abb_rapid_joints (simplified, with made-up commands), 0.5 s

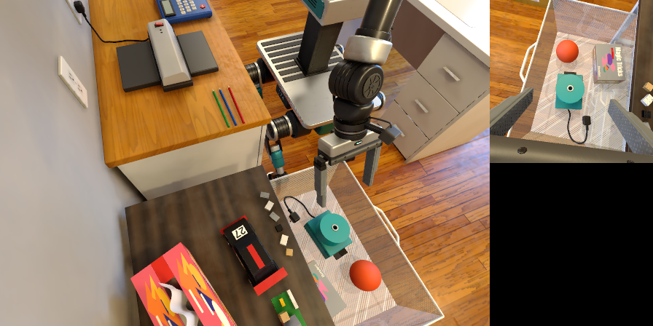R joints 29 53 -5 91 55 24 96, 599 -285 857, 44 4 -89, 7 -100 0, 127. Torso joints 241. Camera 740 -611 1421, -46 18 -87, 34 94 2
MoveAbsJ [29.3,52.8,-4.9,91.0,54.8,23.7,95.6], v10, fine, tool0;
g_MoveTo 127.4;
Set_torso [240.6];

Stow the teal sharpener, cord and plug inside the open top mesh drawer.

Stop;
